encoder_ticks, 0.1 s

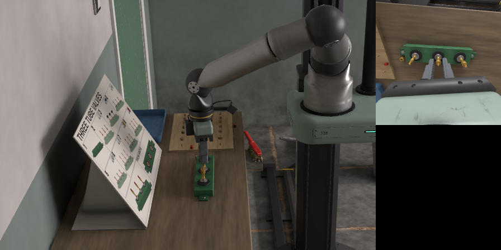R joints 6 59 -71 118 68 60 149, 276 -376 70, 0 0 -100, 99 15 0, 20. Torso joints 522. Base. Camera 1824 -294 893, -90 -7 -42, -5 100 -6
2112,2715,1244,3394,2824,2734,3738,20,522,0,0,2048

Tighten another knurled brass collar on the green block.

2109,2715,1239,3394,2823,2738,3716,26,520,0,0,2048
